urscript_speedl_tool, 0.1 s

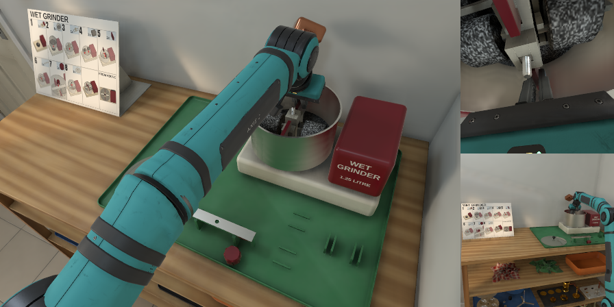R 128 514 606, 21 89 41, -89 0 46, 7. Base. Camera 667, -8 75 66, 99 10 0

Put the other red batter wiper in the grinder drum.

speedl(in_tool([0.000, 0.000, 0.000, 0.00, 0.00, 0.00]), a=5)
rq_move(255)
set_base([0.000, 0.000, 0.00])
